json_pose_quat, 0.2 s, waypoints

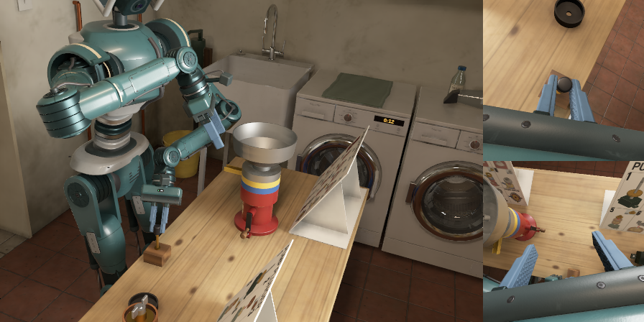R 427 -180 422, 44 17 -88, 36 -93 0, 80. L 264 -210 106, 18 -58 -79, -96 -30 0, 19. Base. Camera 840 -1184 914, -29 84 -46, 93 36 7
{"right": {"position": [0.427, -0.180, 0.422], "rotation": [0.044, -0.954, -0.178, -0.238], "gripper": 0.080}, "left": {"position": [0.264, -0.210, 0.106], "rotation": [0.191, 0.763, -0.562, 0.258], "gripper": 0.019}, "base": [0.000, 0.000, 0.000]}

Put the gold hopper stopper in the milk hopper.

{"left": {"position": [0.266, -0.208, 0.145], "rotation": [0.189, 0.767, -0.555, 0.260], "gripper": 0.013}}
